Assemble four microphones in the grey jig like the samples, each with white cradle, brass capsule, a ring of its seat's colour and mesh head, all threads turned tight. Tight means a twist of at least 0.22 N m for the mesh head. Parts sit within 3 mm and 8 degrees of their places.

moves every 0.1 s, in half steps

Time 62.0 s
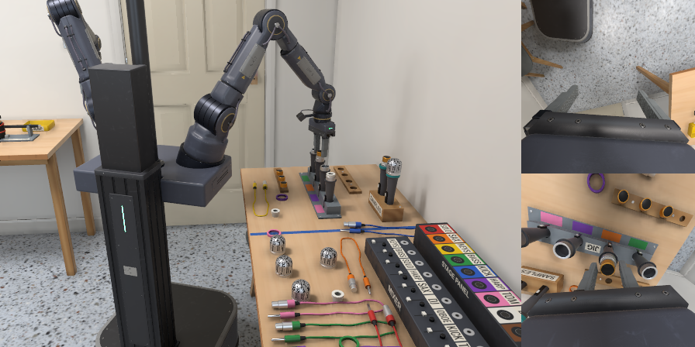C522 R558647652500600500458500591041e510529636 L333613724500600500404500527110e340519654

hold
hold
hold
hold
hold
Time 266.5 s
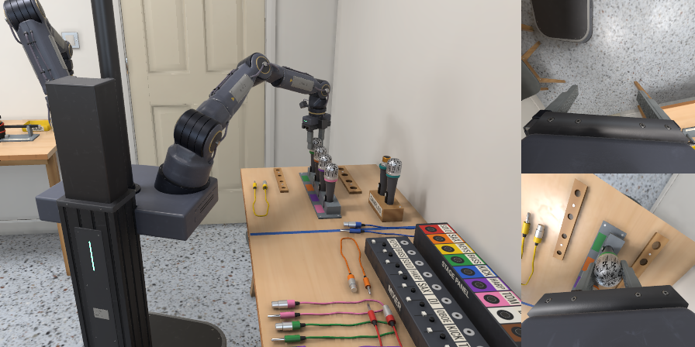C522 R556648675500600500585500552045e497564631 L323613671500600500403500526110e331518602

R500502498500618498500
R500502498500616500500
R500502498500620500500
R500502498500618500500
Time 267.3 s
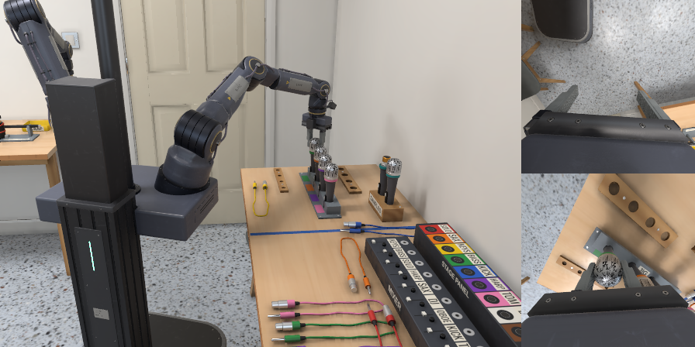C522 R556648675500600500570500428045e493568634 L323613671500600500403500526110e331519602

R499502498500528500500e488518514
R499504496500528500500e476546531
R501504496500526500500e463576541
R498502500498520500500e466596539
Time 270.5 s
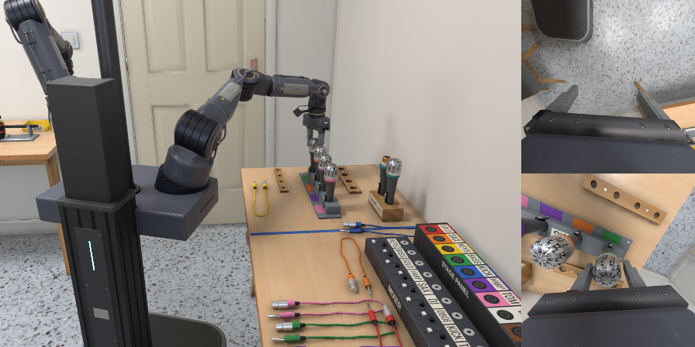C522 R556648675500600500440500580055e486578640 L323613671500600500403500526110e331518602

R500498498500386500500e505492495
R500498498500382500500
R499498498500382500500e503494497
R499498498500386500500
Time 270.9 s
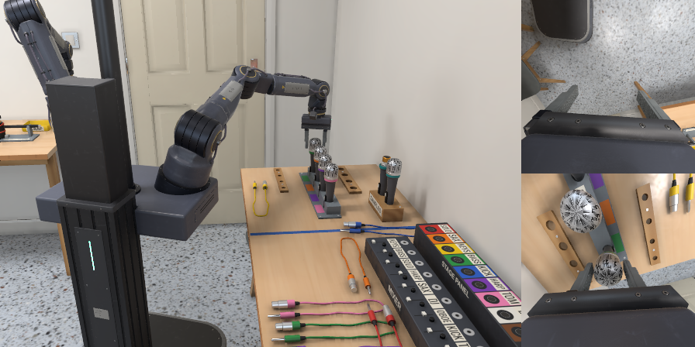C522 R556648675500600500400500509055e487576639 L323613671500600500403500526110e331519602

R499498498500386500500
R500498498500384500500e503492495
R501498496500384500500
R499500498500384500500
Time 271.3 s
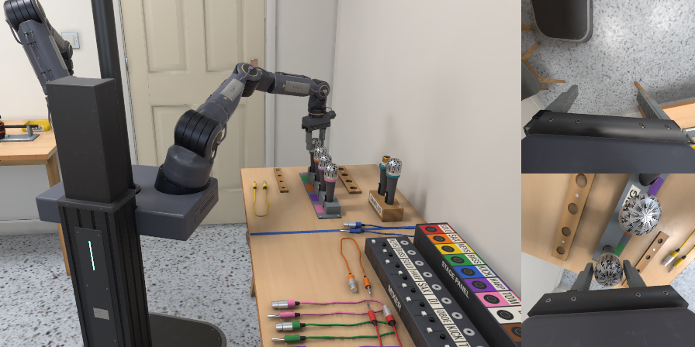C522 R556648675500600500427500432055e488574638 L323612671500600500403500526110e331518602

R499498498500384500500e506488493
R499498498500386500500
R500498498500386500500e506492493
R500498498502408500500
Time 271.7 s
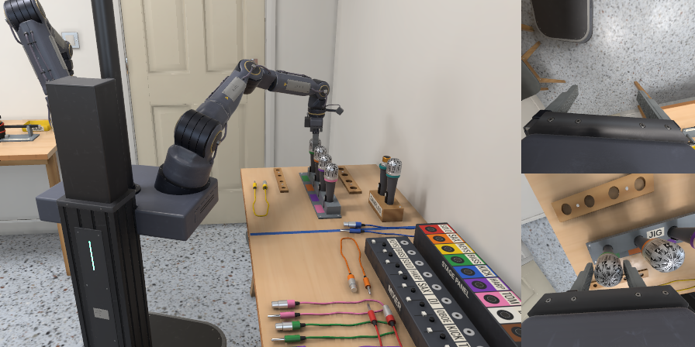C522 R556648675500600500498500400055e490571637 L323613671500600500403500526110e331519602

R500498500502430500500
R498498500500446500500
R499500498500450500500
R499502494500454500500e526474477
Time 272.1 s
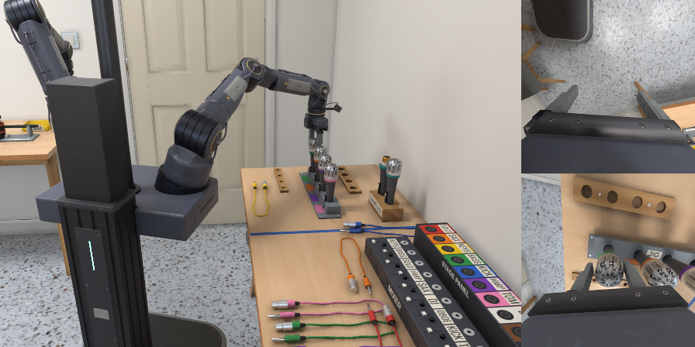C522 R556648675500600500538500407055e491569636 L323613671500600500403500526110e331519602

R499500494500458500500e551454453
R500496498500464500500e564458441
R500496500500466500500e566474440
R498498501500466500500e564486441
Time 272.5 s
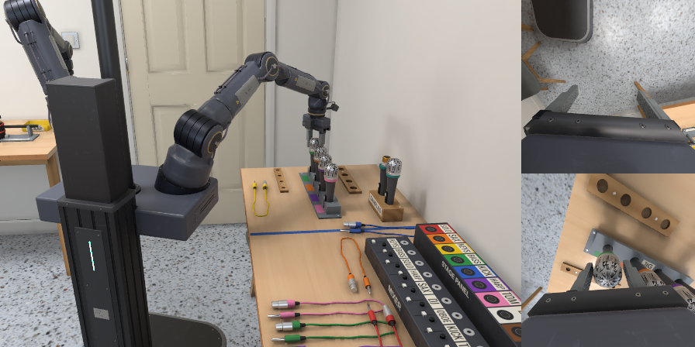C522 R556648674500600499561500420055e503561625 L323613671500600500403500526110e331519602

R498498501502468500500e558496448
R500496500502480500500
hold
hold
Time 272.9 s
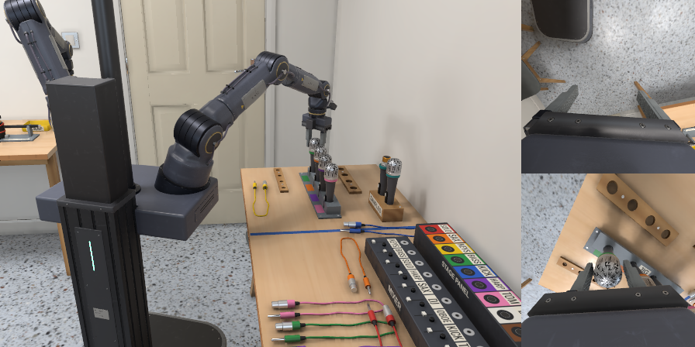C522 R556648675500600500570500428055e510560618 L323613671500600500403500526110e331518602

R496500499500500500478
hold
hold
hold
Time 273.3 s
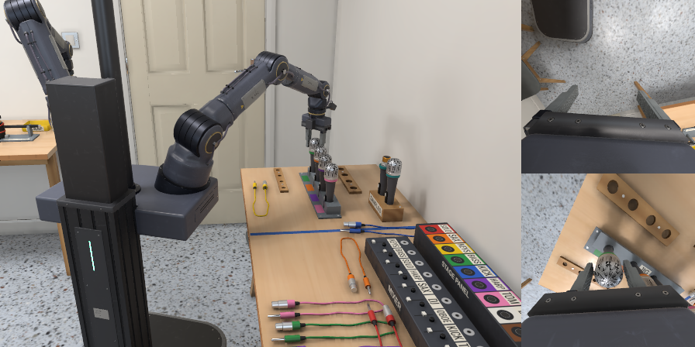C522 R556648675500600500570500428048e510560618 L323613671500600500403500526110e331518602

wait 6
R499498498
hold
hold
R499498498500536500500
R499498498500574500500
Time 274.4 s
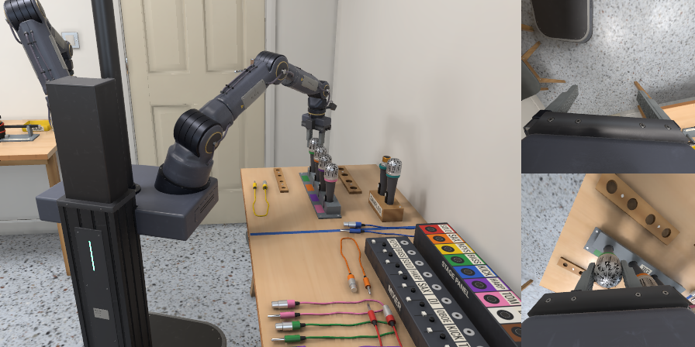C522 R556648675500600500563500423046e510560618 L323612671500600500403500526110e331518602

R499498498500600500500
R499498498500610500500
R499498498500616500500
R499498498498616500500
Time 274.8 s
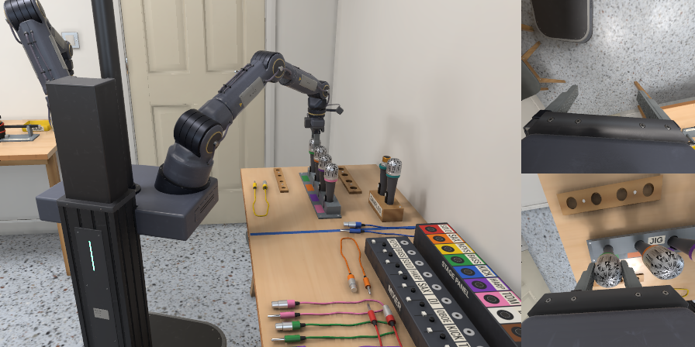C522 R556648675500600501493501400046e507559620 L323612671500600500403500526110e331518602

R499498498500618502500
R499498498500616502500
R499498498500616500500
R498498500498616500500
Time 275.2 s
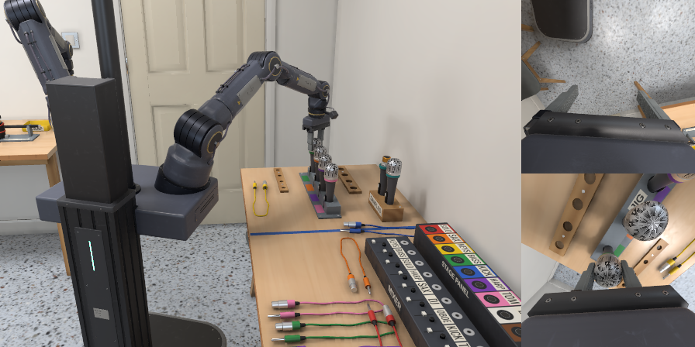C522 R556648674500600501421501439046e504560623 L323612671500600500403500526110e331518602

R498498500500616502500
R499498498500616502500
R499498498500616500500
R498498500500618500500e481510518
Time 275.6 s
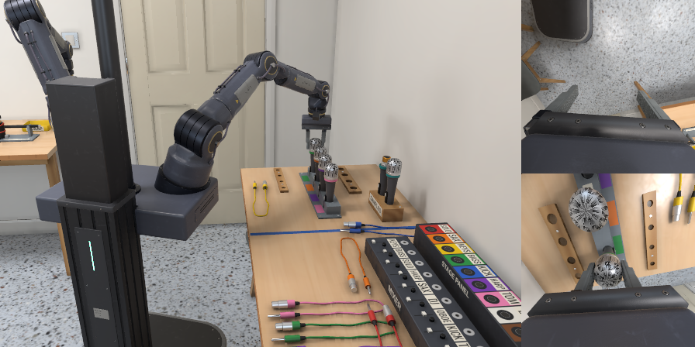C522 R556648674500600500402500518046e502561626 L323612671500600500403500526110e331518602

R498498500502616500500
R498498500502618500500
R498498500502616500500
R498498500502616500500
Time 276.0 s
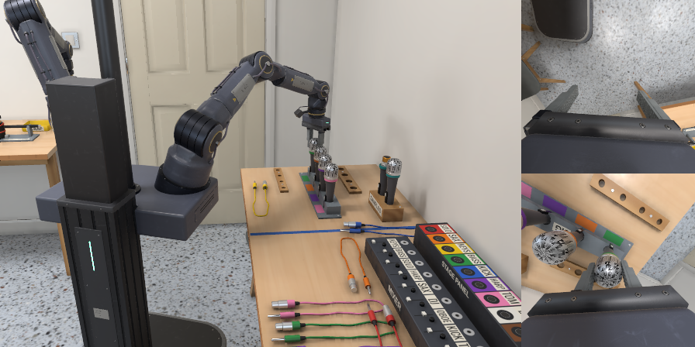C522 R556648674500600500447500585046e498562629 L323612671500600500403500526110e331518602

R500498500502614500500
R500498500502616500500e486514515
R500498498502618500500
R500498498500616500500
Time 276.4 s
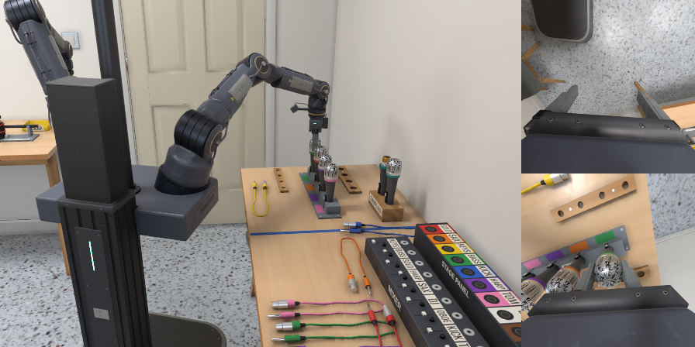C522 R556648674500600500528500596046e495564631 L323613671500600500403500526110e331519602

R500498498500614498500
R499498498500614498500
R500498498500618498500
R500498498500616500500e488518514
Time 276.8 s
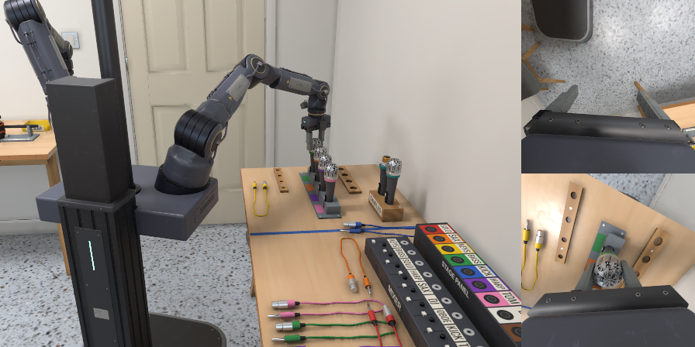C522 R556648675500600500589500545046e493566633 L323613671500600500403500526110e331519602

R500498498500618500500
R499498498500616498500
R499498498500614498500
R500498498500610500500
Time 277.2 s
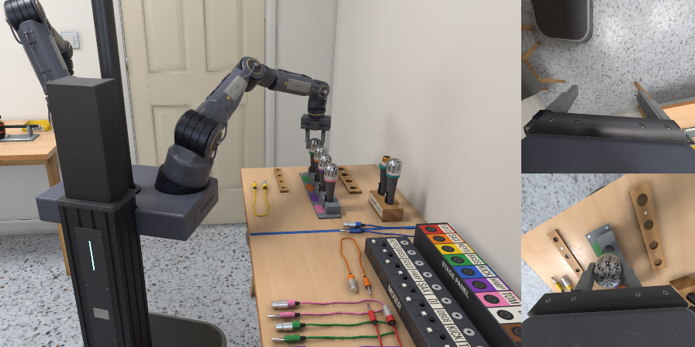C522 R556648675500600500593500464046e491569636 L323613671500600500403500526110e331518602

R500498498500578500500
R500498498500546500500
R499498498500526500500e494510507
R499498498500522500500
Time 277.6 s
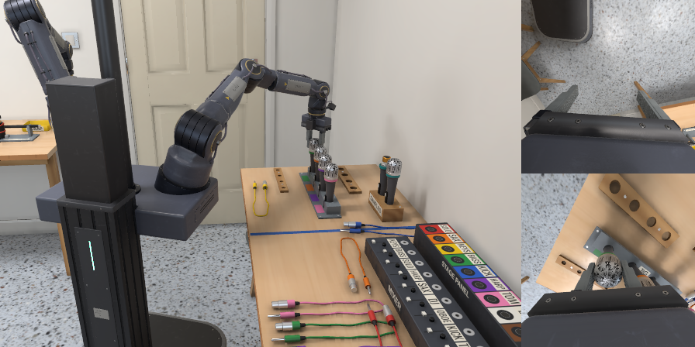C522 R556648675500600500571501429046e490570637 L323612671500600500403500526110e331518602

R499498498500520500500
R499498498500520500500
R501500494500522500500e488528514
R501500494498524500500e475564529
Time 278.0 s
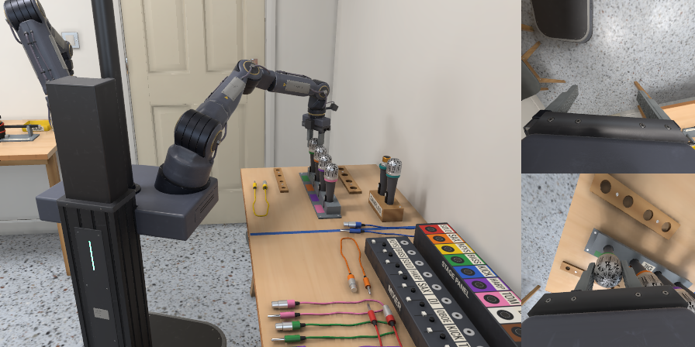C522 R556648674500600501559501420046e489572638 L323613671500600500403500526110e331518602

R499498498498516500500e474576531
R498498500
R498498500
hold
